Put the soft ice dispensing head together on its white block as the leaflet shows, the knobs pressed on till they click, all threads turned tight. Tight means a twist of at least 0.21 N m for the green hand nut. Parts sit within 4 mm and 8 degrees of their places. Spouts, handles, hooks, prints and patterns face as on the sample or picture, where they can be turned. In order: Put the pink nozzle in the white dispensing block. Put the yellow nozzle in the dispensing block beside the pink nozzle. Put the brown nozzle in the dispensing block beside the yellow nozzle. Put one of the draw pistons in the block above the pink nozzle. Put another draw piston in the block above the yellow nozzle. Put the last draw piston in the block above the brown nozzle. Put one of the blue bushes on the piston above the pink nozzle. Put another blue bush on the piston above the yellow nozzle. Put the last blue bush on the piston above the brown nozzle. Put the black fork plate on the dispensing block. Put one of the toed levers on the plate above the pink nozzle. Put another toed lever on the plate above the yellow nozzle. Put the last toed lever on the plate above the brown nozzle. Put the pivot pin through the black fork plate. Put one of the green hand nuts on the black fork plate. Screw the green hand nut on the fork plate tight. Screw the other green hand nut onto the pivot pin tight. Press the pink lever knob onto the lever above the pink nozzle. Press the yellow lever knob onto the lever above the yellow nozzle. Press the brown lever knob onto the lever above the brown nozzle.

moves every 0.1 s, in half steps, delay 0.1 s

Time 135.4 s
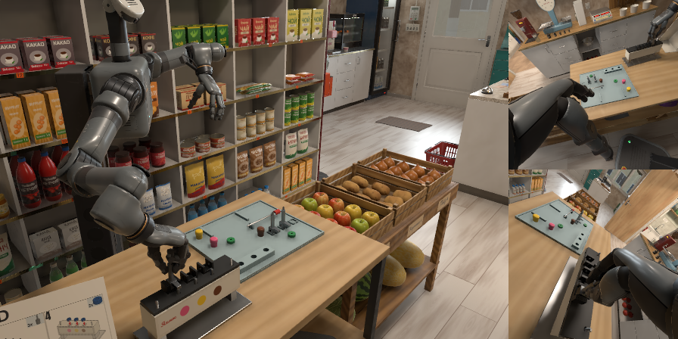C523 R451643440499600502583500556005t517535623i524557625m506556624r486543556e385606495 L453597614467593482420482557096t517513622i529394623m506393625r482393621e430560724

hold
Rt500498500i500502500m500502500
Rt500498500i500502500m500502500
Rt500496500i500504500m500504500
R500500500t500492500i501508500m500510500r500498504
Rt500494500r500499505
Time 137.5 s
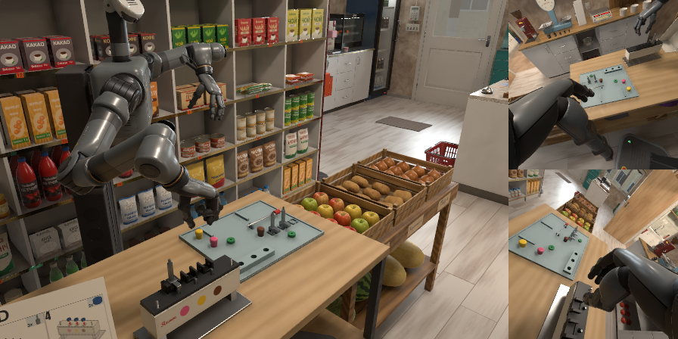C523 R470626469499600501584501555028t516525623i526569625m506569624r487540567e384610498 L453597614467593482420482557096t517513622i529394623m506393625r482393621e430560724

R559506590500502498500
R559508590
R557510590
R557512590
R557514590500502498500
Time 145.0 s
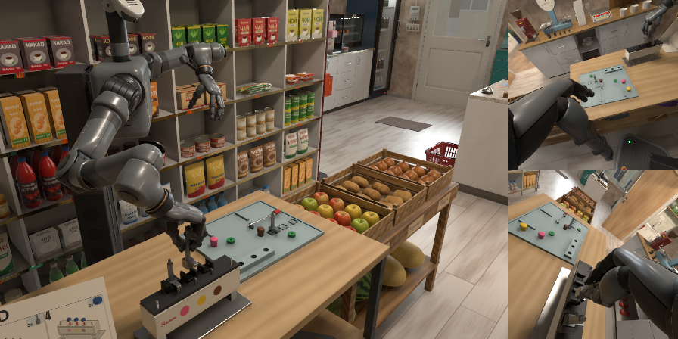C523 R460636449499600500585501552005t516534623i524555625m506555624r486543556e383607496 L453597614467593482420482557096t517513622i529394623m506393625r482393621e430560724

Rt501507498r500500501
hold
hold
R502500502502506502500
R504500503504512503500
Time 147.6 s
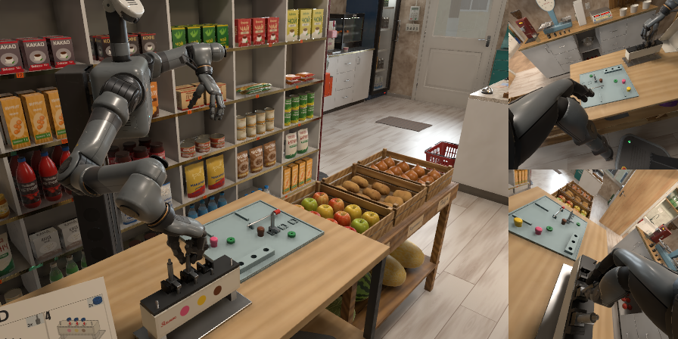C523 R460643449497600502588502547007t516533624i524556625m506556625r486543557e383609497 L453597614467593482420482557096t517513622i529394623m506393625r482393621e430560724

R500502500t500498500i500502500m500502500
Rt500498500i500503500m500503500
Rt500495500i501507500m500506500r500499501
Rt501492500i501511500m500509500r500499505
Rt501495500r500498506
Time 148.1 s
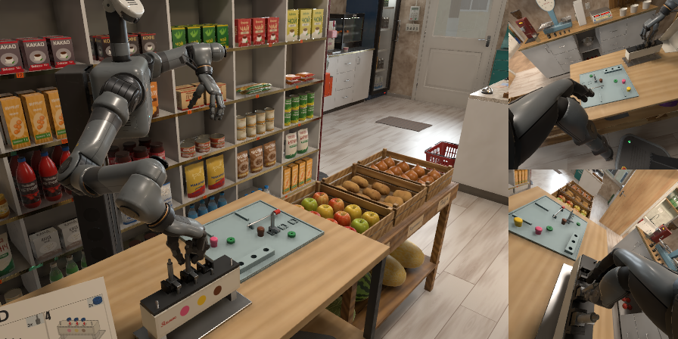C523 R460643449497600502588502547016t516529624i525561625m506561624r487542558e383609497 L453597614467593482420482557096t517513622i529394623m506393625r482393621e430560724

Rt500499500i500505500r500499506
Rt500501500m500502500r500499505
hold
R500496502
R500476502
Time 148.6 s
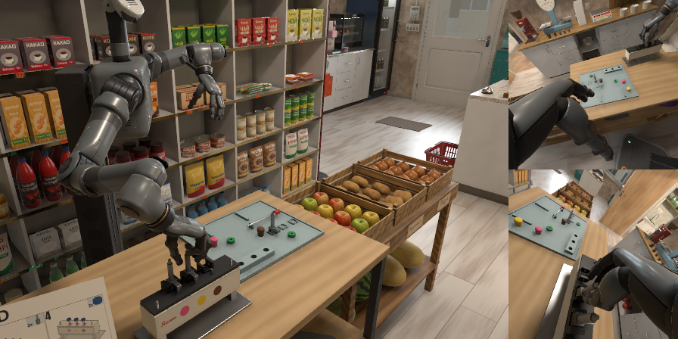C523 R460643449497600502588502547026t517526624i525568625m506568624r487540566e383609497 L453597614467593482420482557096t517513622i529394623m506393625r482393621e430560724

R501452504i500499500
R511436520
R521434542t500499500i500501500m500501500
R537446566500498500500
R548468584m500501500
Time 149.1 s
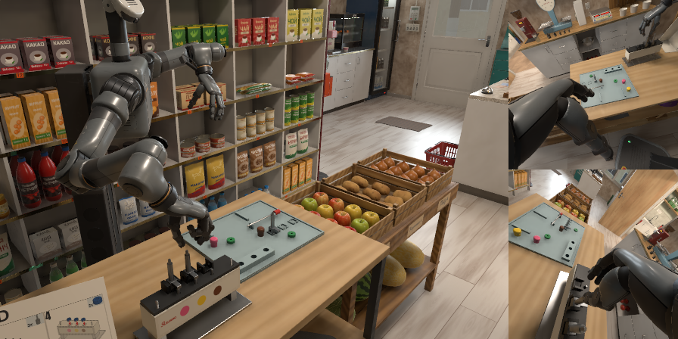C523 R464629455497600501588502547026t517526624i525568625m506568624r487540566e383608496 L453597614467593482420482557096t517513622i529394623m506393625r482393621e430560724

R554486593t500499500
R554494593500500498500
R554500593
R552506593500498498500
R552510593
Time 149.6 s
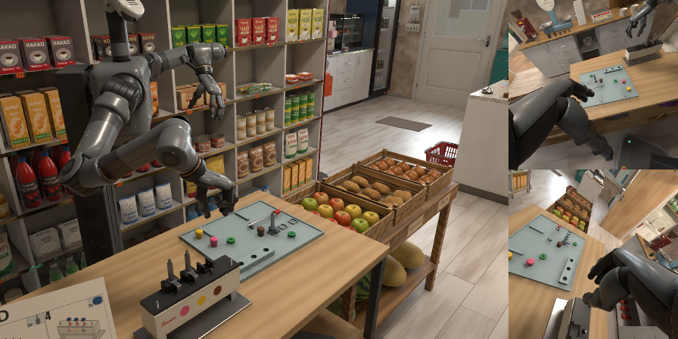C523 R480627483498600501588502548028t517525624i526569625m506569624r487540566e386612498 L453597614467593482420482557096t517513622i529394623m506393625r482393621e430560724

R554512593
R554516593500498500500
R552520591
R551524591
R551526591500500498500
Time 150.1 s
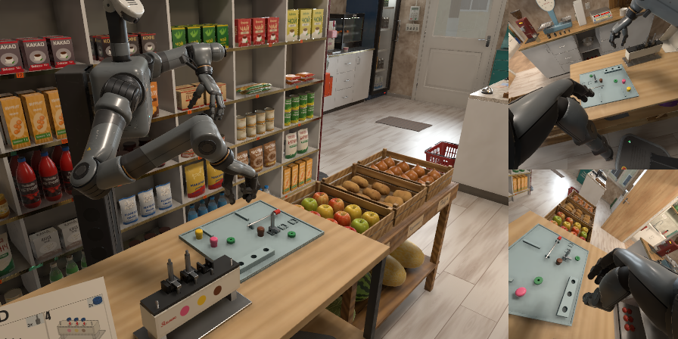C523 R495632508497600500587502549028t517524624i526569625m506569624r487540566e393614499 L453597614467593482420482557096t517513622i529394623m506393625r482393621e430560724

R551530589
R551536589498498498500
R549542586
R548548582
R545556575500498498500
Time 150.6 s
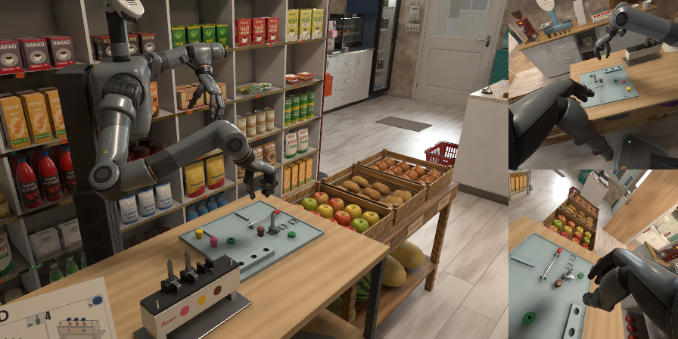C523 R508642531498600499587502550028t517524624i526569625m506569624r487540566e405618502 L453597614467593482420482557096t517513622i529394623m506393625r482393621e430560724

R540564568
R529566552
R520562534500500498500
R511552518
R503538507
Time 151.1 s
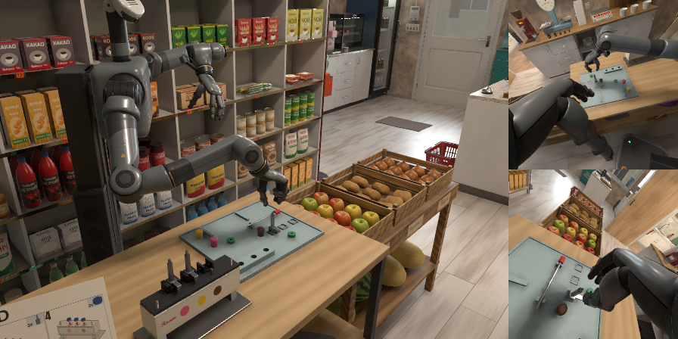C523 R516657544499600499586501551028t517524624i526569625m506569624r487540566e412623508 L453597614467593482420482557096t517513622i529394623m506393625r482393621e430560724

R500522502
hold
hold
hold
R500510498
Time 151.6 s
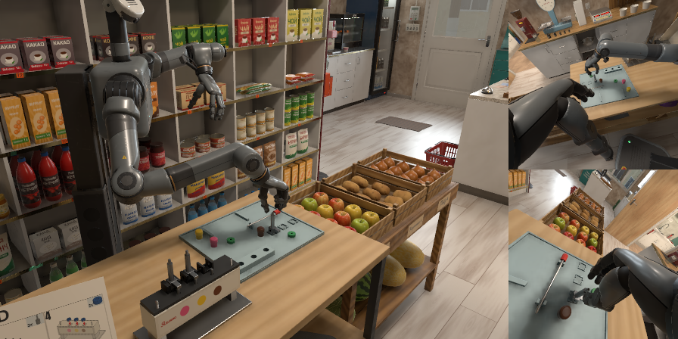C523 R516661544499600499586501551028t517524624i526569625m506569624r487540566e411624509 L453597614467593482420482557096t517513622i529394623m506393625r482393621e430560724

R500524498
R500532498
R500534498498500498500
R500528500
R498520502t500504500i500495500m500497500
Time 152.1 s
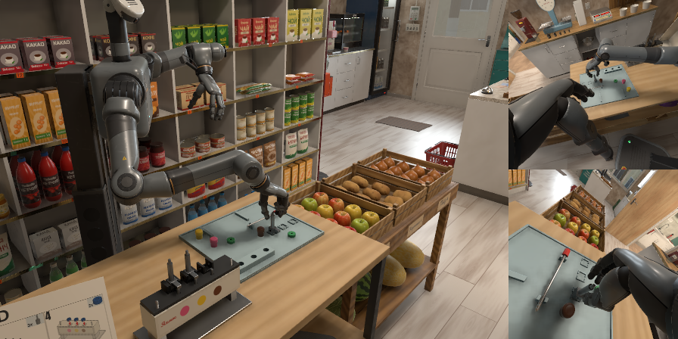C523 R516669544500600499586501551028t517525624i525569625m506569624r487540566e410625510 L453597614467593482420482557096t517513622i529394623m506393625r482393621e430560724

R500512500t500506500i499493500m500495500
Rt500506500i499493499m500495500
Rt500505500i499493499m500495500
R500500500t500505500i499494500m500495500
Rt500505500m500495500
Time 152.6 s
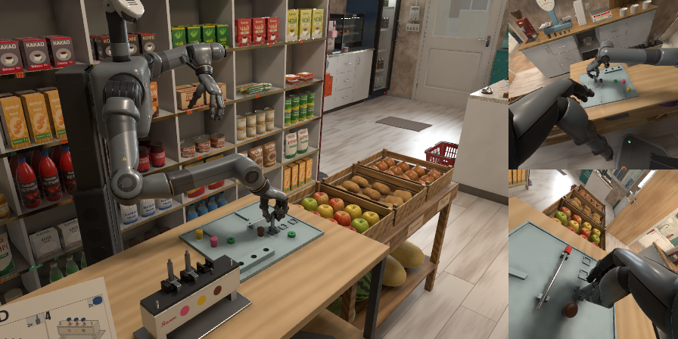C523 R516670543500600499586501551011t517532624i525559625m506561625r487540566e410626511 L453597614467593482420482557096t517513622i529394623m506393625r482393621e430560724

Rt500505500i500495500m500495500
Rt500500499i500499500m500495500
Ri500499499m500495500
Rm500495500
Rt501505499i500496499m500500499
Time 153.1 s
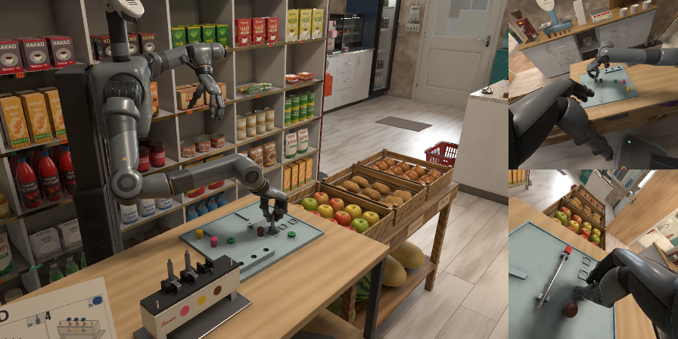C523 R516670543500600499586501551007t516532623i524557625m506554625r487540566e410626511 L453597614467593482420482557096t517513622i529394623m506393625r482393621e430560724

R500500500502502500500t501510498i500495499m500500499r500500499
Rt501513497i499493498m500498498r500500497
R500500500500500500500t501509498i500494498
Rt501507498r500500497
Rr500500497
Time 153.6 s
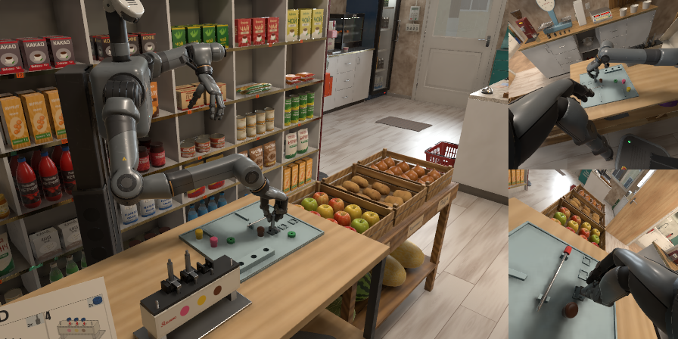C523 R516670543500600499586500550005t516535623i524557625m506555624r487540563e410626511 L453597614467593482420482557096t517513622i529394623m506393625r482393621e430560724

R500496500r500500497
R498476500
R498452500r500500497
R497428495
R492412486
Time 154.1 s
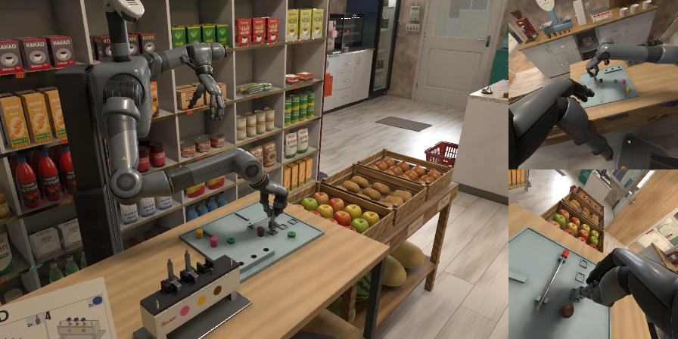C523 R516661543500600499586500550005t516535623i524557625m506555624r487540559e410624508 L453597614467593482420482557096t517513622i529394623m506393625r482393621e430560724

R480414466r500501499
R468424443500498502500
R458438427t502509498i499493498r500501499
R456450419t502510497m500496498r500501499e457482478
R453460412t502511497r500501499
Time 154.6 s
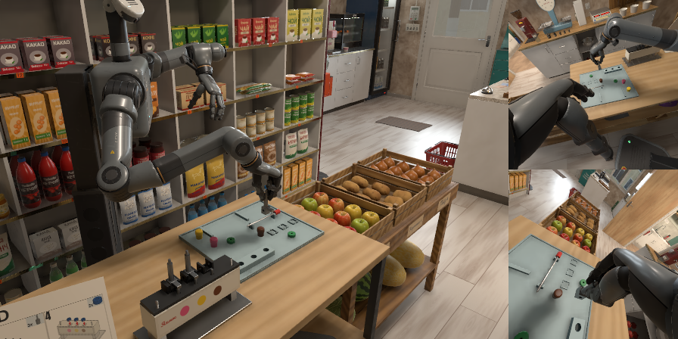C523 R507642528500600499586500551004t516535624i524556625m506555624r487542557e403617501 L453597614467593482420482557096t517513622i529394623m506393625r482393621e430560724

R453466412r500501499
R451474410500498500500
R452478408i499492497
R450482407
R450484407500498502500
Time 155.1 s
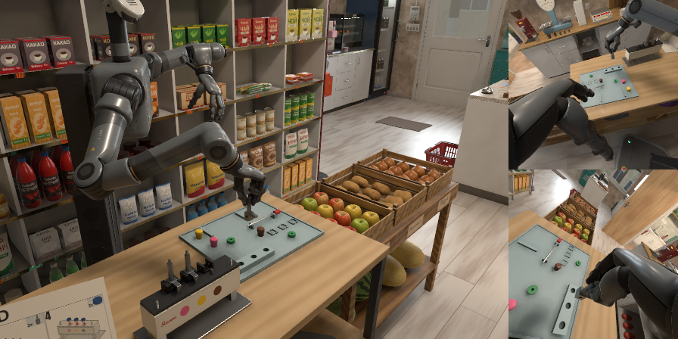C523 R492634501500600499585500552004t516535623i524556625m506555624r486542556e391613499 L453597614467593482420482557096t517513622i529394623m506393625r482393621e430560724

R450488407
R452490408
R452494408t501509498i499493498m500497499
R452496408t501508498i500494498m500498499
R452500408500498502500t501507498
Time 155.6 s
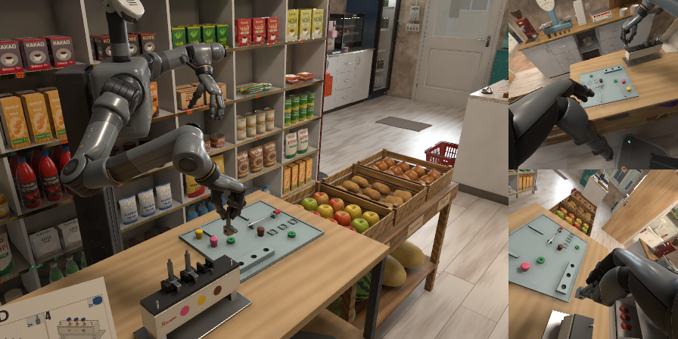C523 R480632478500600499585500553004t516535624i524556625m506555624r486542556e385610498 L453597614467593482420482557096t517513622i529394623m506393625r482393621e430560724

R453502412
R457506423
R467508437500500500500
R476512455
R485514471
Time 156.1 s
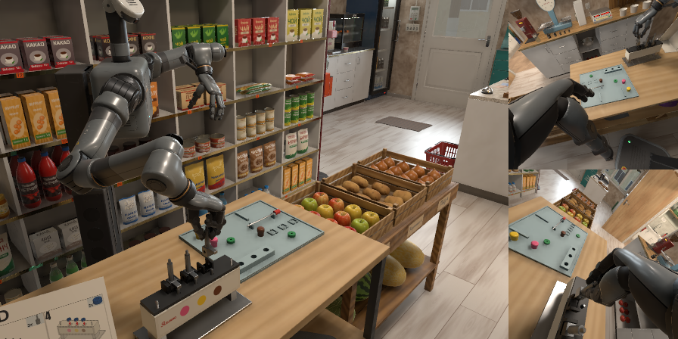C523 R469635459500600500585500553005t516535624i524556625m506555624r486542556e384608496 L453597614467593482420482557096t517513622i529394623m506393625r482393621e430560724

R492510486
hold
hold
hold
hold
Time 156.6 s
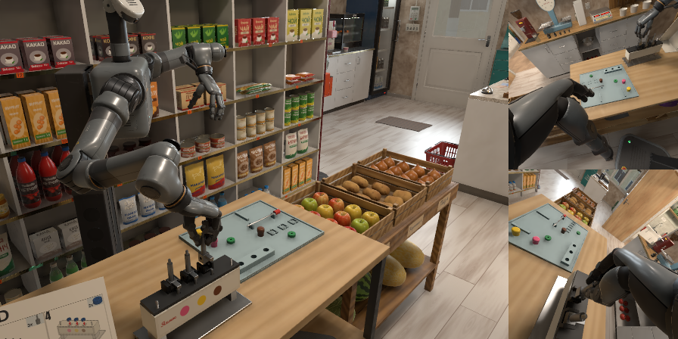C523 R469636458499600500585501553005t516535624i524556625m506555624r486542556e384607496 L453597614467593482420482557096t517513622i529394623m506393625r482393621e430560724

R502500500502502500500
R504500501506504501500
R504500501506504501500
hold
R500502500
R498504502
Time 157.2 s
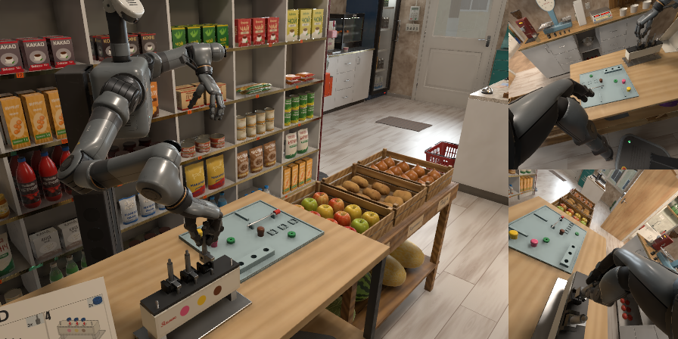C523 R469636458499600503586500551005t516535624i524556625m506555624r486542556e385607496 L453597614467593482420482557096t517513622i529394623m506393625r482393621e430560724

R498508502
R500510500
R500512500
R500510500
R500510500
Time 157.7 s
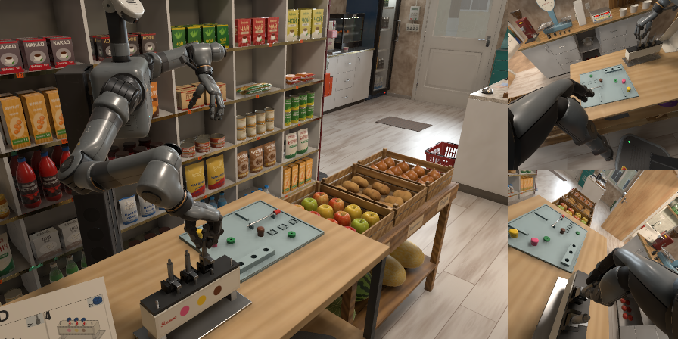C523 R469638458499600503586500552005t516535624i524556625m506555624r486542556e385608496 L453597614467593482420482557096t517513622i529394623m506393625r482393621e430560724

R500510500
R500510500
R500510500
R500510500
R500510500
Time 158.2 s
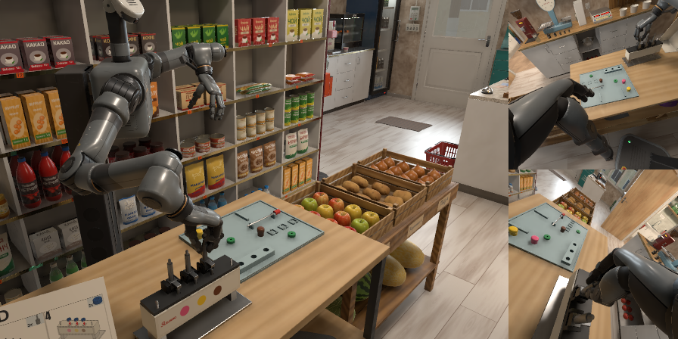C523 R469641458499600503586500551005t516535624i524556625m506555624r486542556e385609497 L453597614467593482420482557096t517513622i529394623m506393625r482393621e430560724

R498508500
hold
hold
hold
Rt501504499i500497499m500499500
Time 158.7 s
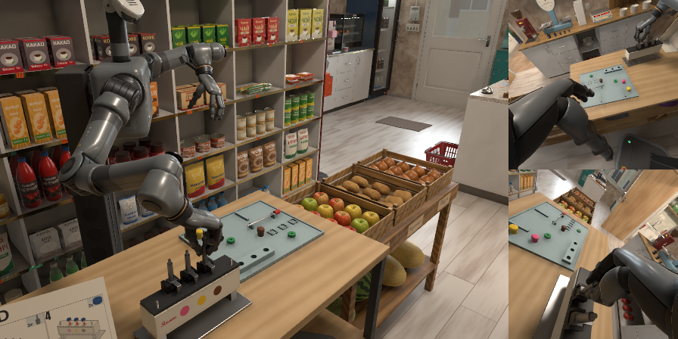C523 R469643458499600503586500551007t516533624i524557625m506555624r486542556e385610497 L453597614467593482420482557096t517513622i529394623m506393625r482393621e430560724

Rt500499500i500499500m500499500
Ri500501500m500501500
Rt500499500i500502500m500502500
Rt500498500i500503500m500503500
Rt500497500i500503500m500503500
Rt500492500i501509500m500509500r500499504
Rt501494500i501509499m500510500r500498506
Ri501506499r500498508
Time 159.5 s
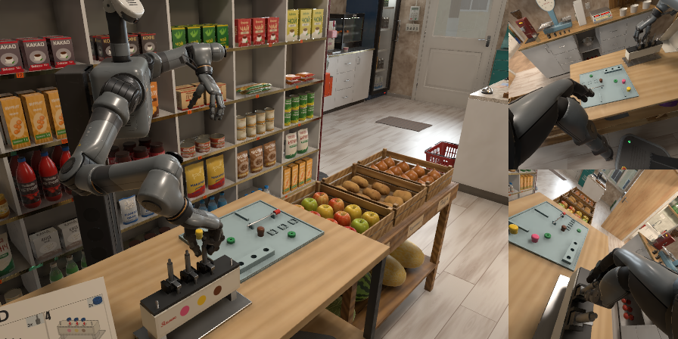C523 R469643458499600503586500551019t516527624i525564625m506562624r487542559e385610497 L453597614467593482420482557096t517513622i529394623m506393625r482393621e430560724

Rt501500500
Rr500500504
hold
R500486500
R500464500
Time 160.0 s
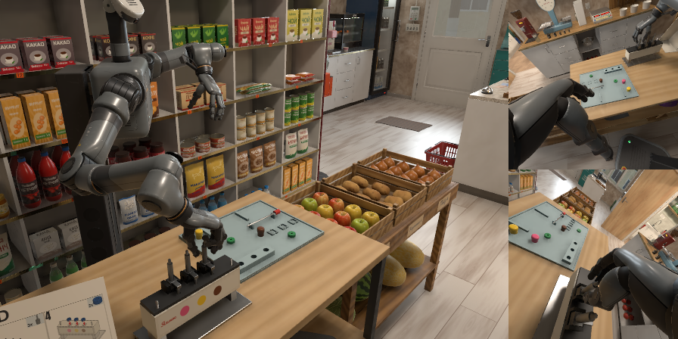C523 R469642458499600503586500551025t517526624i525568624m506568624r487540566e385609497 L453597614467593482420482557096t517513622i529394623m506393625r482393621e430560724

R506444513500496500500
R516434535500486500500
R526442560500476500500t500498499i500502500m500502500
R534462579500468500500
R540482591502464500500t500498500
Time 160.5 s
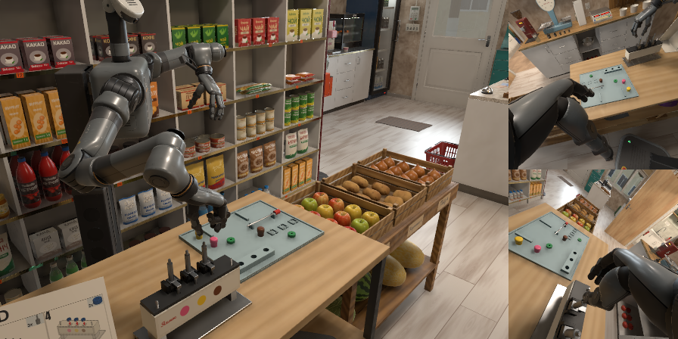C523 R473628467499600502579500562027t517526623i526569624m506569624r487540566e388606494 L453597614467593482420482557096t517513622i529394623m506393625r482393621e430560724

R544492595502462498500
R542498595500462498500e531496496
R542502595500462500500
R542506595500462500500
R542510595502462498500
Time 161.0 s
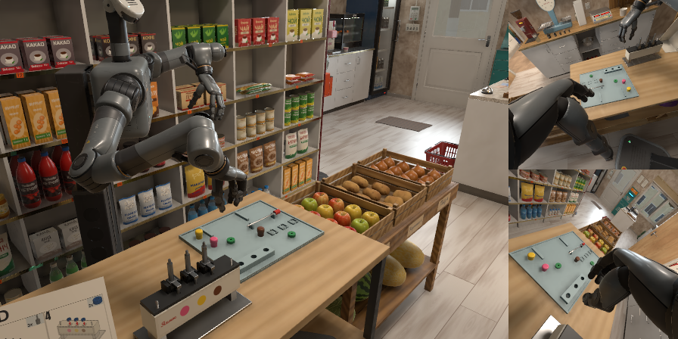C523 R485627492498600502552500585029t517524624i526570624m506570624r487540566e398605493 L453597614467593482420482557096t517513622i529394623m506393625r482393621e430560724

R542514593502462498500
R542516593500464498500
R542518593500464498500
R540520593500462498500
R540524593500462498500
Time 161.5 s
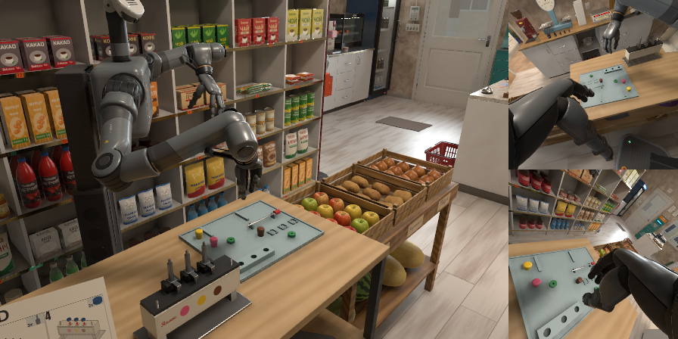C523 R497632518498600501519499598029t517524624i526570624m506570624r487540566e414605495 L453597614467593482420482557096t517513622i529394623m506393625r482393621e430560724

R540528591500464498500
R540530591500464498500
R540534591500462498500
R539536588500462498500
R537540586500464498500
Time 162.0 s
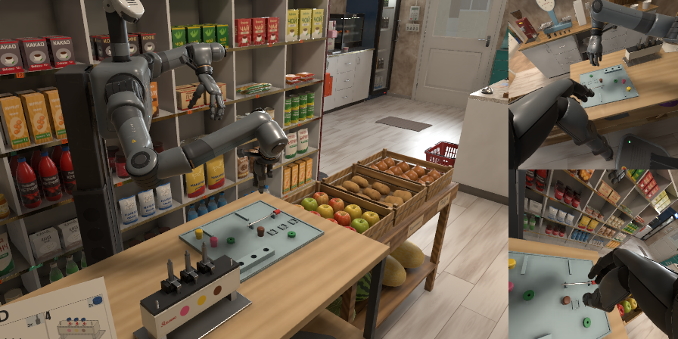C523 R508640542498600500483499599029t517524624i526570624m506570624r487540566e434608505 L453597614467593482420482557096t517513622i529394623m506393625r482393621e430560724

R537546584500464498500
R536552582500462498500
R533560575500462498500
R530568569498464498500
R524570555498466498500
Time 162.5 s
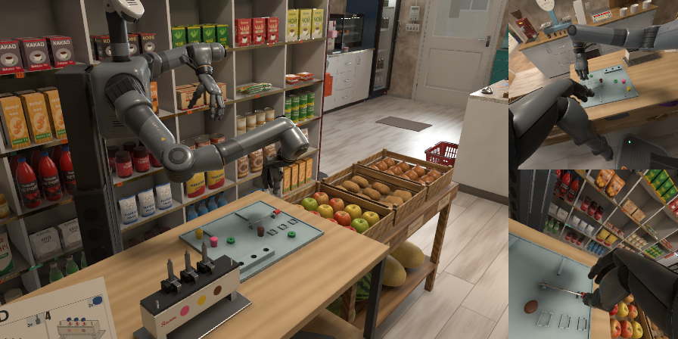C523 R517655564498600500450499587029t517524624i526570624m506570624r487540566e452610523 L453597614467593482420482557096t517513622i529394623m506393625r482393621e430560724

R517566538500470498500
R510558522500478498500
R504544511500488498500
R501528504
hold
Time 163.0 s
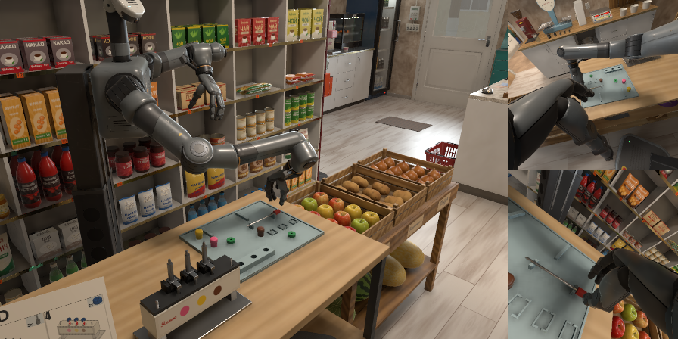C523 R521670571499600499433500574029t517524624i526570624m506570624r487540566e458610534 L453597614467593482420482557096t517513622i529394623m506393625r482393621e430560724

hold
hold
hold
hold
R500500500500498500500e506484489
Re512468478
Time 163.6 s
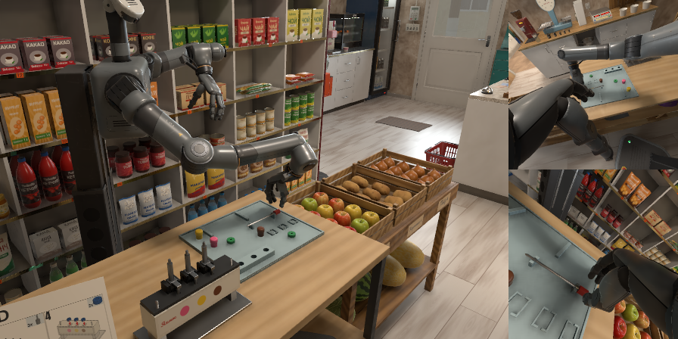C523 R521671572499600500433500574029t517524624i526570624m506570624r487540566e458609533 L453597614467593482420482557096t517513622i529394623m506393625r482393621e430560724

Re513462476
R498500500e512462480
Re513460482
Re515458486
Re514462490
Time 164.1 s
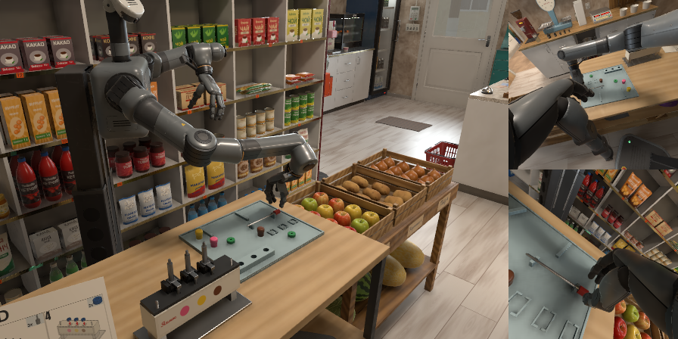C523 R521671571499600499433500574029t517524624i526570624m506570624r487540566e462599528 L453597614467593482420482557096t517513622i529394623m506393625r482393621e430560724

hold
hold
hold
R500512500
R500524502500502500500
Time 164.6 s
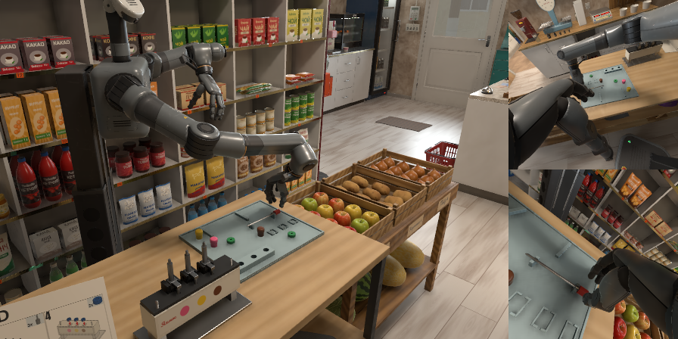C523 R521671571499600499433500574029t517524624i526570624m506570624r487540566e463597528 L453597614467593482420482557096t517513622i529394623m506393625r482393621e430560724

R500532502
R500534502
R500530500
R500522500t500503500i500498500m500498500
R500512500t500506500i500496500m500495500
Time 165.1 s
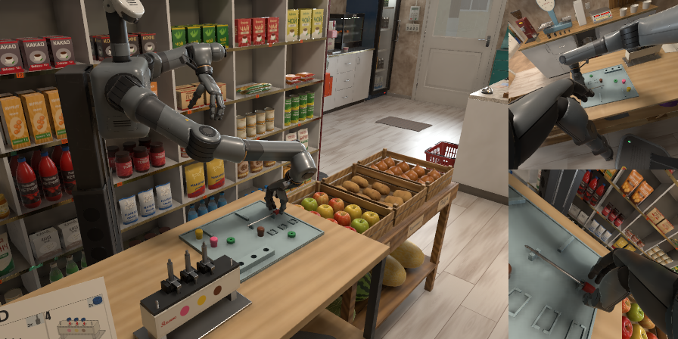C523 R521679572499600500433500575029t517524624i526570624m506570624r487540566e463600532 L453597614467593482420482557096t517513622i529394623m506393625r482393621e430560724

R500506500
Rt500505500i500496500m500495500
Rt500504500i500496500m500495500
Rt500504500i500496500m500495500
Rt500499500i500496500m500501500
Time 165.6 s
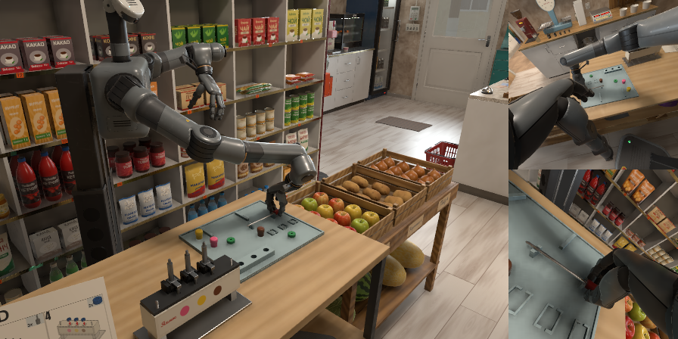C523 R521681572499600499433500575016t517531624i525564624m506563625r487540566e463600532 L453597614467593482420482557096t517513622i529394623m506393625r482393621e430560724

Ri500495500m500501500
Rt501511497i500497499m500495498
R500496500t502522493i500493497m500490496r500500497
R498476498t503528489i499489495m500487494e501484484
R497454493t503526490r500500497
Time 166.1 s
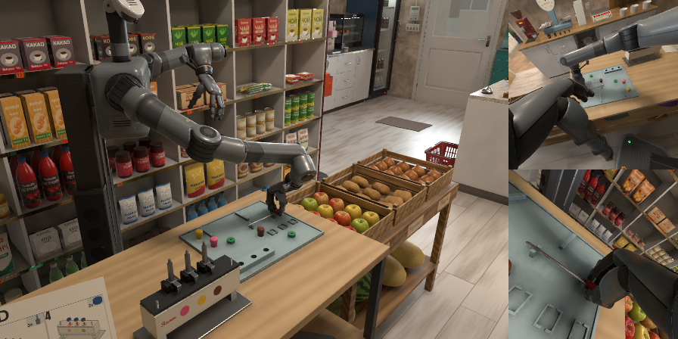C523 R521680572499600499433500574013t517533623i525562624m506562624r487540565e463599531 L453597614467593482420482557096t517513622i529394623m506393625r482393621e430560724

R493434472r500500497
R487424451498498500500t503524491r500500497
R482430430r500500497
R481442417498500500500
R478454407498500500500r500501497
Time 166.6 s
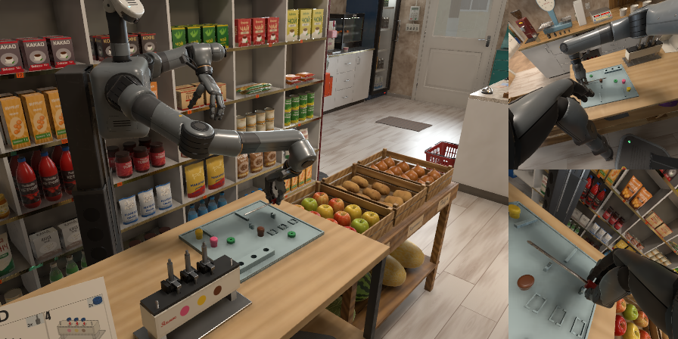C523 R518662560500600498433502574012t517533623i525562624m506562624r487540560e457590515 L453597614467593482420482557096t517513622i529394623m506393625r482393621e430560724

R477462402498498500500e465462447
R476470400e466464453
R478474398498498500500r500501499e465468459
R476480398e468476466
R476484396e465472469
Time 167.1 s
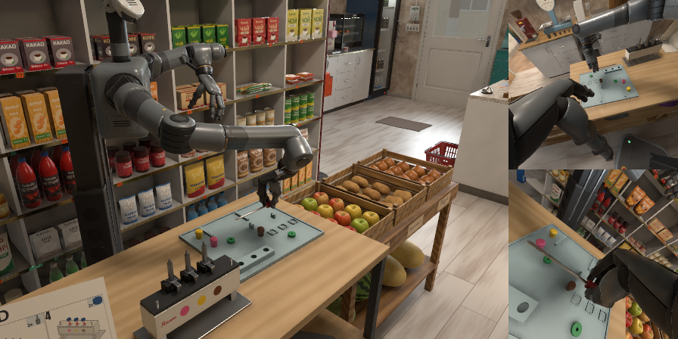C523 R512653533502600497432504573012t517533623i525562624m506562624r487542557e447581502 L453597614467593482420482557096t517513622i529394623m506393625r482393621e430560724

R476490396498498500500
R476492396
R476496398498500500500
R478500400498500498500
R481506413
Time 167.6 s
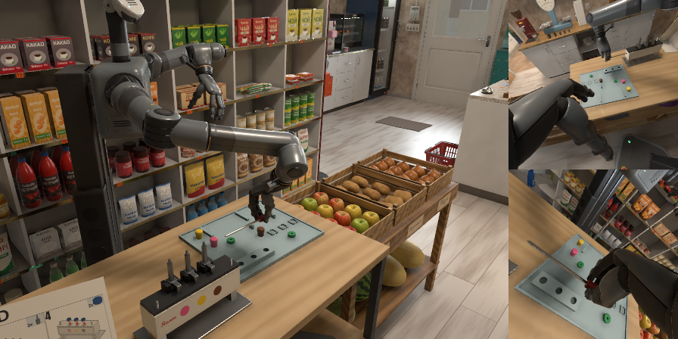C523 R505651505503600496431505573012t517533623i525562624m506562624r487542557e440577497 L453597614467593482420482557096t517513622i529394623m506393625r482393621e430560724

R484510430496498499500
R489514451
R494514468
R497510485
hold
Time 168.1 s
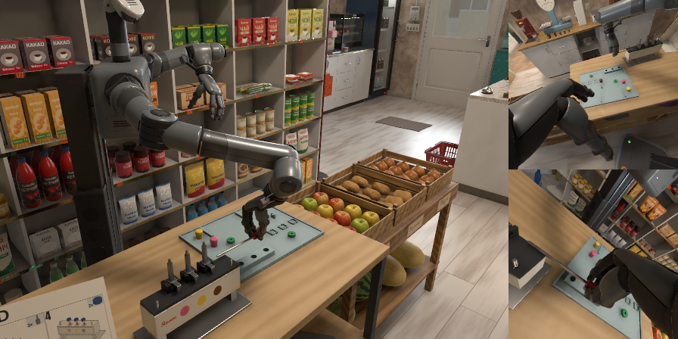C523 R502654490503600495431506572012t517533623i525562624m506562624r487542557e440578497 L453597614467593482420482557096t517513622i529394623m506393625r482393621e430560724

hold
hold
R498498498
R495498495
R493500493
R492500490
